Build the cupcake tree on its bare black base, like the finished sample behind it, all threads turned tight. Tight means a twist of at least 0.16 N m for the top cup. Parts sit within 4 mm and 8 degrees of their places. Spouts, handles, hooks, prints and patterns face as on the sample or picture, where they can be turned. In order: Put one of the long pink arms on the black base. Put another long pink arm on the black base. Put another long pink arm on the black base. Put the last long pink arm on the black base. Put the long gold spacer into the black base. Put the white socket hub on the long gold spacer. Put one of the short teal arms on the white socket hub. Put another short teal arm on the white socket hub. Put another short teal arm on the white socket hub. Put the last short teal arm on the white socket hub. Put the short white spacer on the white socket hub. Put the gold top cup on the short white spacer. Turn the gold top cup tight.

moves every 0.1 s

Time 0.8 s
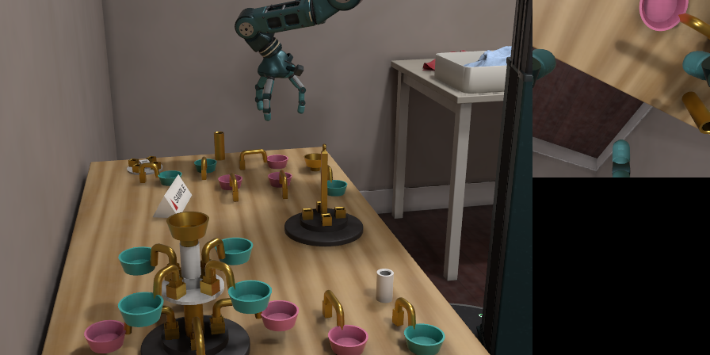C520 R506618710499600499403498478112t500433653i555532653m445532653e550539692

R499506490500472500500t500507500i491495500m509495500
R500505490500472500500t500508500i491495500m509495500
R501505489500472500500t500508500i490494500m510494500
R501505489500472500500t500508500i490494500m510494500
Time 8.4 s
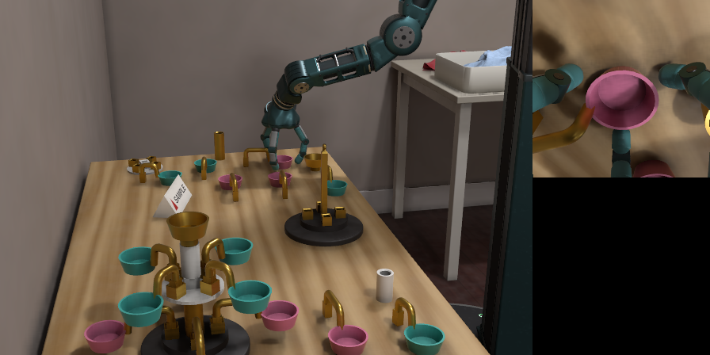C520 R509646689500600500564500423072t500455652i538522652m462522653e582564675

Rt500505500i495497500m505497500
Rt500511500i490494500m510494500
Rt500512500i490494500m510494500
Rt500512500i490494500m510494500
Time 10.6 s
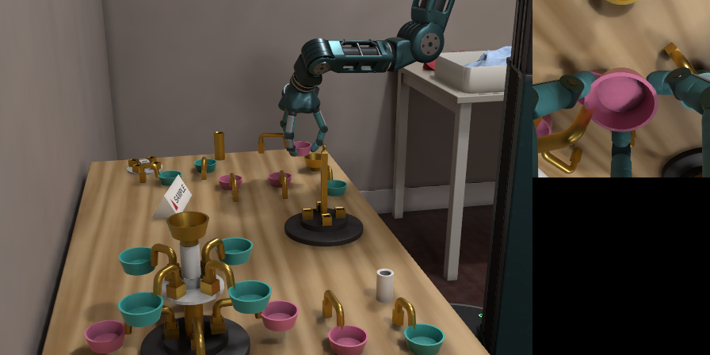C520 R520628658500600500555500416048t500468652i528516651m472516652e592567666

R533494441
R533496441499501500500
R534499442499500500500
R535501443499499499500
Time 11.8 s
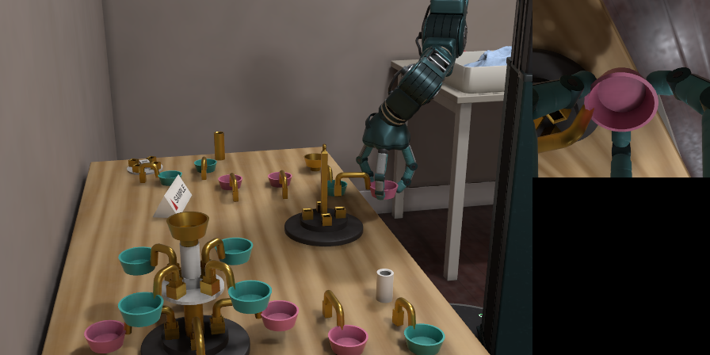C520 R561630589498600502568502427048t500468652i528516651m472516652e599559635

R503506491
R500502498499498500500
hold
R500500501
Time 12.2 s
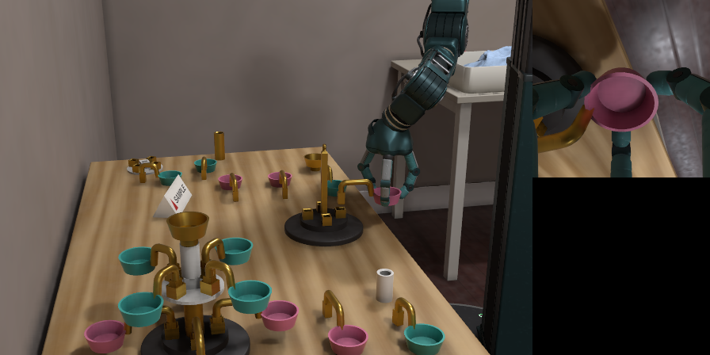C520 R562632587498600500572501431048t500468652i528516651m472516652e599559634

hold
R500501500
R499502500
R499503500500500501500
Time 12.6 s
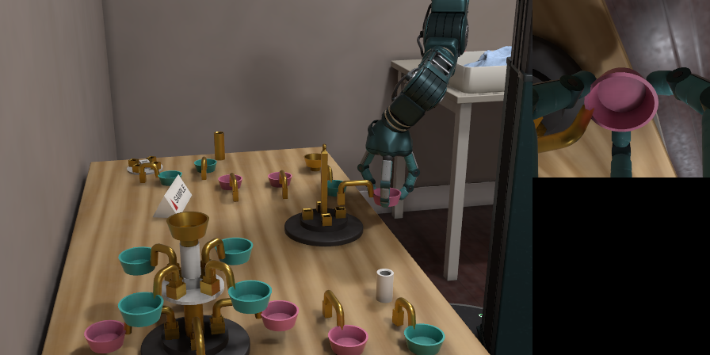C520 R562633586498600500572501431048t500468652i528516651m472516652e599559634

R500504501
R500504501
R500503500
R500504500
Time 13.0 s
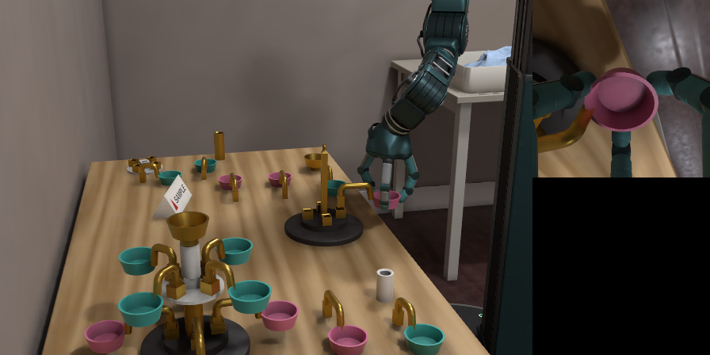C520 R562634587498600500572502431048t500468652i528516651m472516652e599558634

R500505500
R500507500
R500508500
R501508500
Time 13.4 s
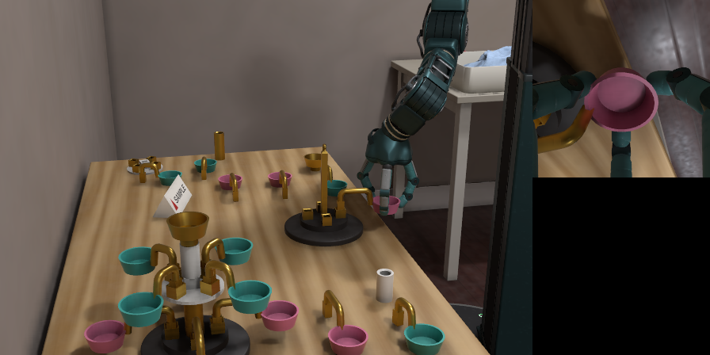C520 R562638587498600500572502431048t500468652i528516651m472516652e598558632

R501507500
R501506500i483491494m518489492
R500505501
hold
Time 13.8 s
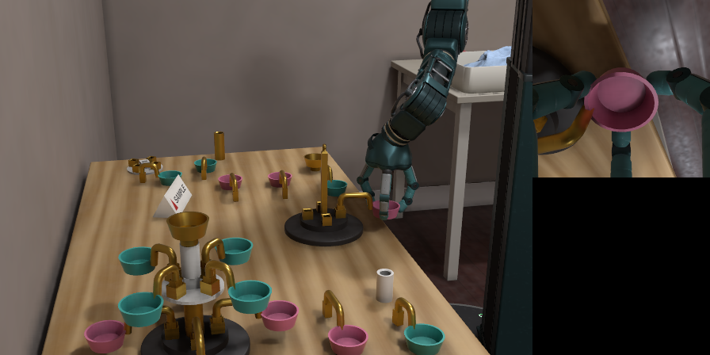C520 R562640587497600500572502431048t500468652i528516651m472516652e598557631

hold
R501500500
hold
Rt500510497i487493496m513492495
Rt500503499i496498499m505497499
R501499500t500499500i501500500m499500500
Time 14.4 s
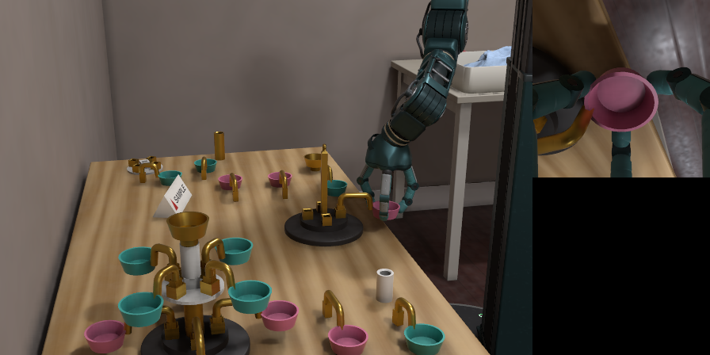C520 R562640587497600500572502431049t500467652i528516652m472516652e598557631

R501498500t500499500
Rt500499500i501501500m499501500
R500498500t500498500i502501500m499501500
Rt500495500i505503500m495503500
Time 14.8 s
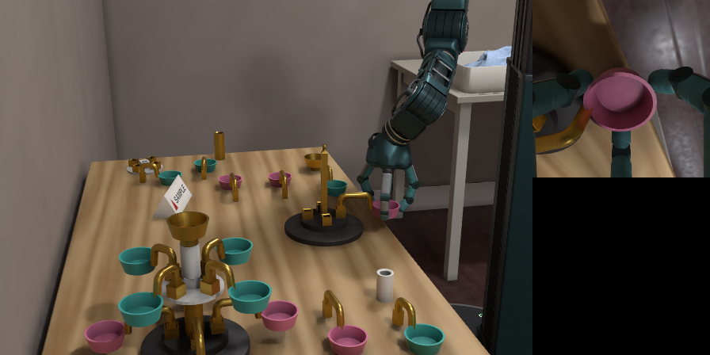C520 R562639587498600500572502431054t500464652i530518652m469518652e598557631

Rt500490500i508505500m492505500
Rt500491500
R500499500t500495500
Rt500499500
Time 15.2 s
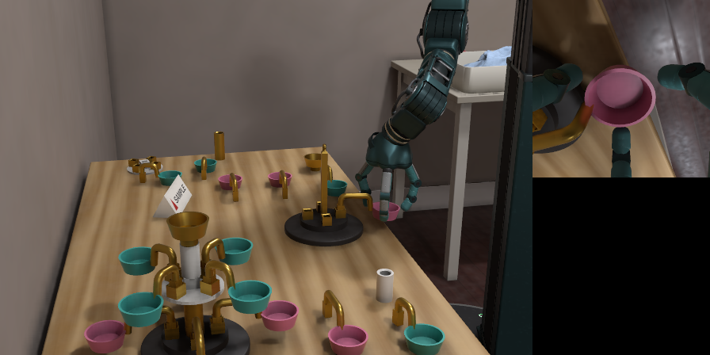C520 R562639587498600500572502431071t500455652i538522652m462522652e598557632

hold
R500498501
R500491501
R499481501
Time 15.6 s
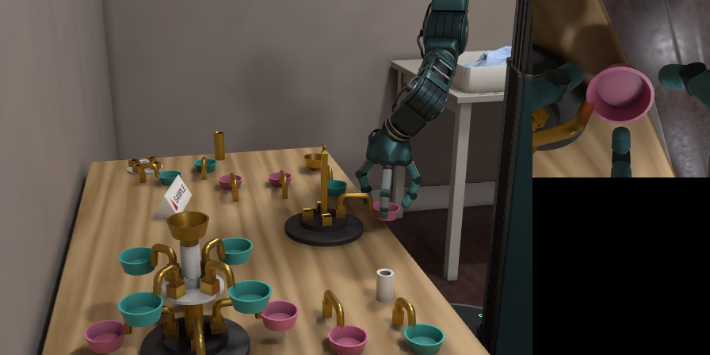C520 R562637587498600500572502431072t500455652i538522652m462522652e598558633

R492469504500502499500
R485462510500504498500
R476465522500505498500
R469473535500506499500
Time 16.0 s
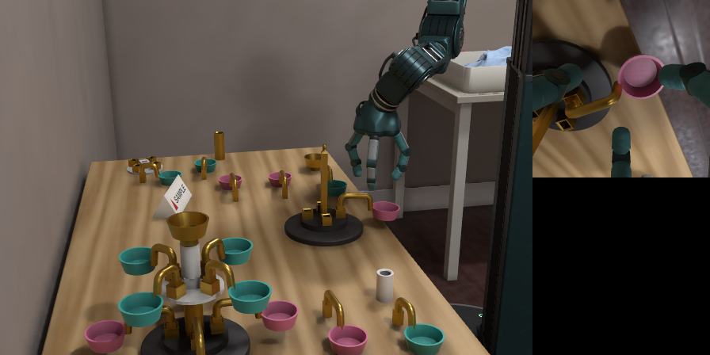C520 R555622593500600500568500427072t500455652i538522652m462522652e597560638

R463483546500507499500
R460490552501507500500
R459495554501507500500
R458497552501507500500
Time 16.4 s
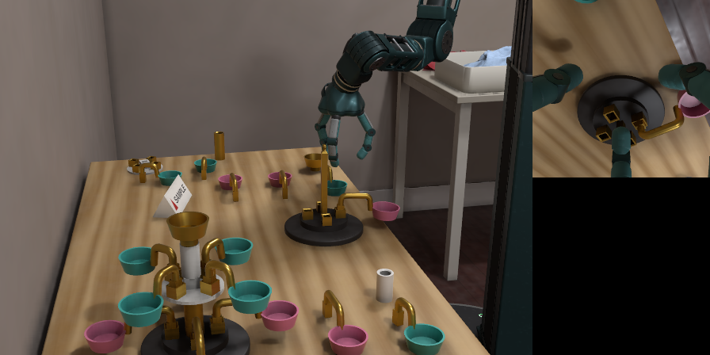C520 R539618615501600500561499420072t500455652i538522652m462522652e593564649

R457497551501507500500
R457497552501507501500
R457496552500506501500
R459496551500505501500
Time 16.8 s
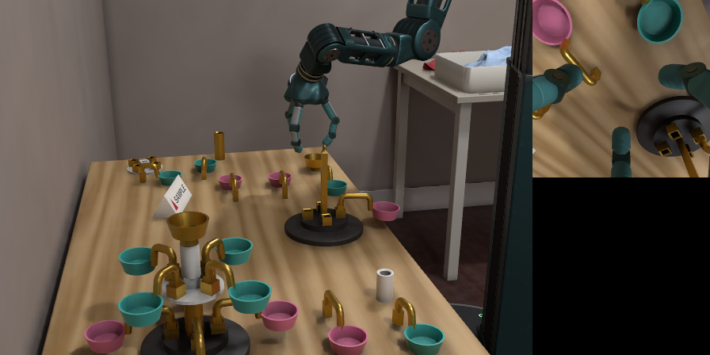C520 R521617637501600499553499415072t500455652i538522652m462522652e587564656

R462496549501504501500
R467497543
R476497531500501501500
R484498520
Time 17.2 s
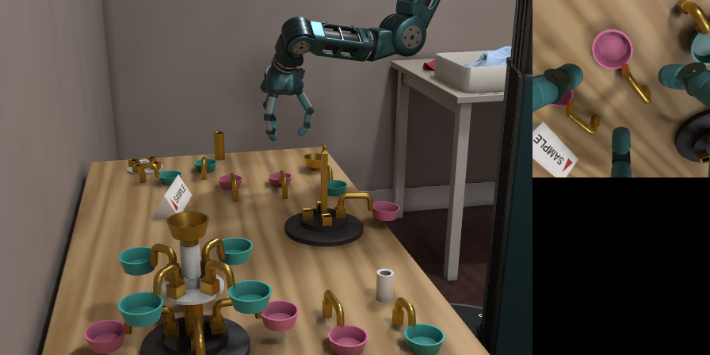C520 R509616653500600499550499414072t500455652i538522652m462522652e580562661

R492499510
hold
hold
hold
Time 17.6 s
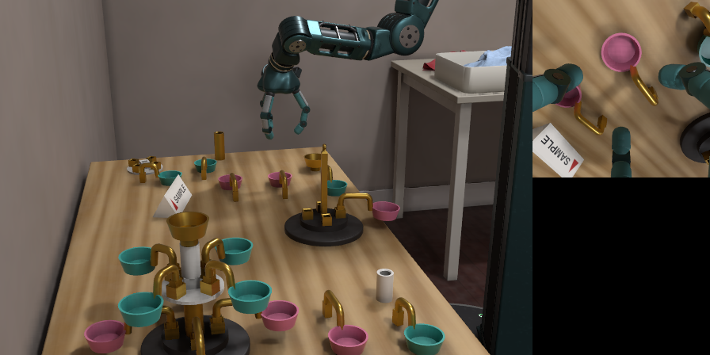C520 R508616654500600500550500414072t500455652i538522652m462522652e579562662

R500500500
hold
R500505500e500505500
R500513500e500513500
R501521500e500520500
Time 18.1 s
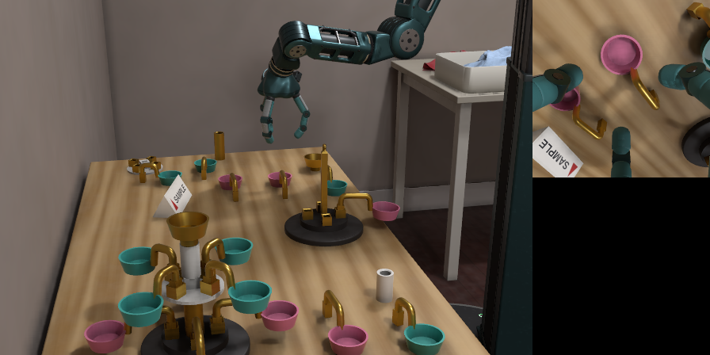C520 R508619655500600500550500414072t500455652i538522652m462522652e579564662

R500526500e500522500
R500527500e500522500
R500523500e499521500
R500519500e500521500
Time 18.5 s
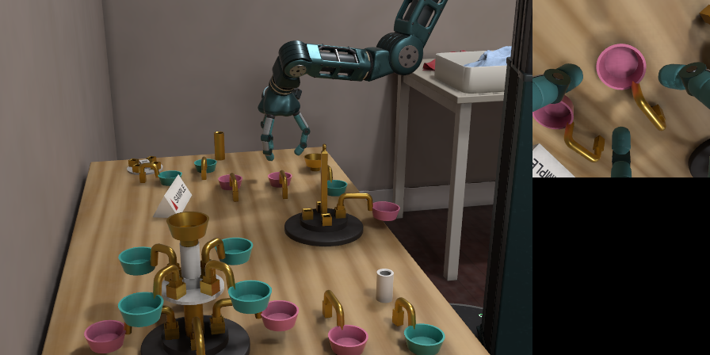C520 R508630655500600500550500414072t500455652i538522652m462522652e579573662

R500513500e499520500
hold
hold
hold
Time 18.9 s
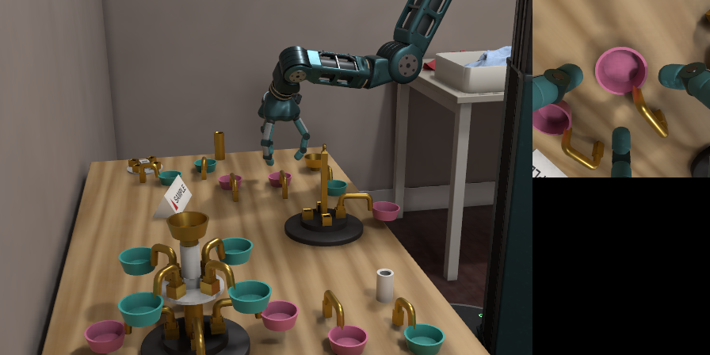C520 R508632654500600500550500414072t500455652i538522652m462522652e579578662

hold
hold
R500504500
R500509500
R501514500
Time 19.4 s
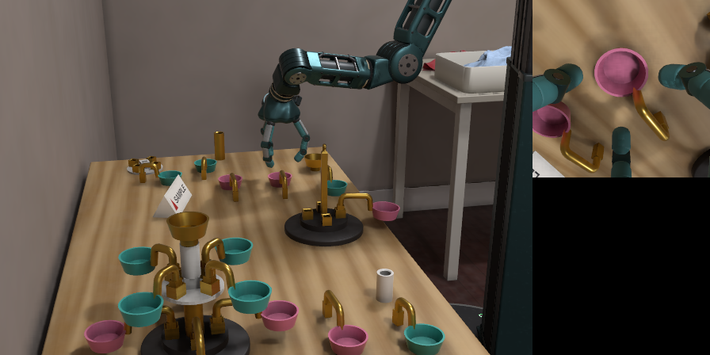C520 R508634654500600500550500414072t500455652i538522652m462522652e579578662

R500517500
R500520500
R500521500
R500519500
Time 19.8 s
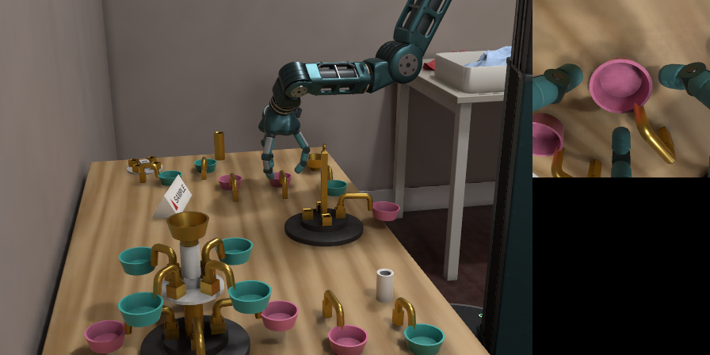C520 R508642655500600500550500414072t500455652i538522652m462522652e579578662

R500515500
R500510500
R500506500
hold
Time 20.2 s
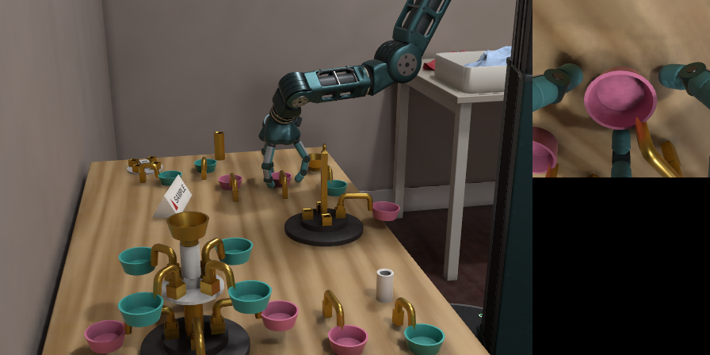C520 R508647655500600500550500414072t500455652i538522652m462522652e578578661

hold
Rt500502500i498499500m502499500
Rt500508500i493496500m507496500
Rt500511500i490494500m510494500
Rt500511500i490494500m510494500
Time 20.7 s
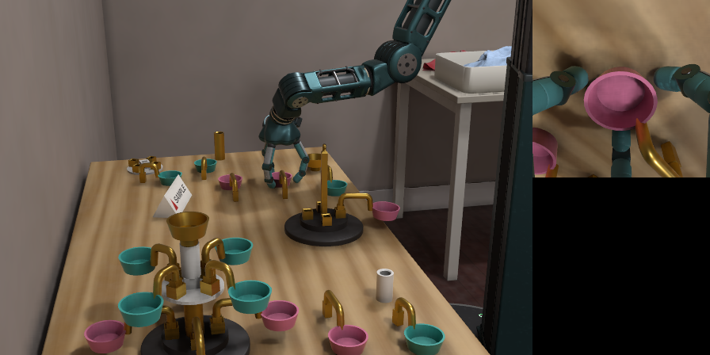C520 R508647654500600500550500414059t500462652i532519652m467519652e578578661

Rt500504500i497498500m503498500
Rt500504499i495497498m505497498
Rt500509497i488493495m513493495
Rt500514495i481489492m519489492
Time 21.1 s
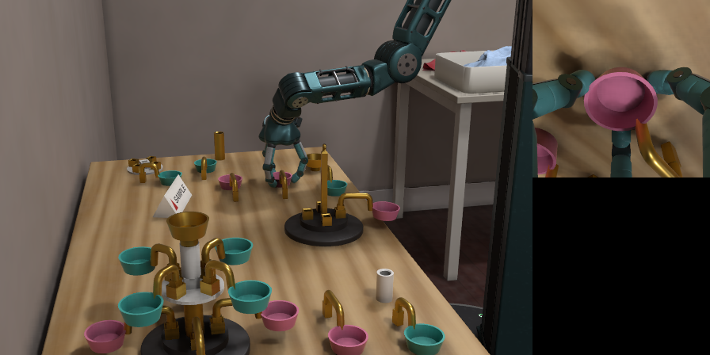C520 R508647655500600500550500414050t500466652i528516651m471517652e578578661

Ri483490493
R500500500
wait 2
R500489500
R500479499500501500500
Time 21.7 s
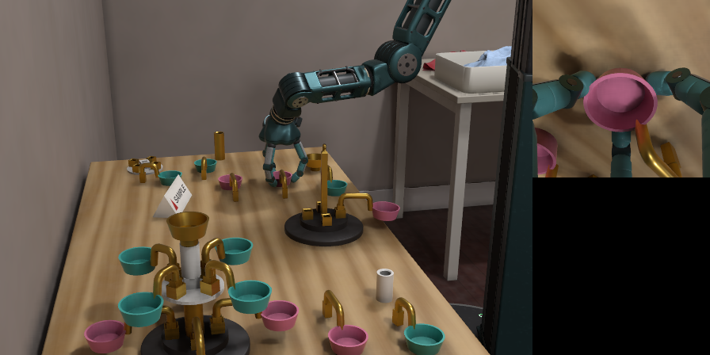C520 R508647655500600500550500414048t500467651i527516651m472516652e578578662

R503475492501502499500
R507477482501502499500
R514479468501503500500
R521482457500503500500
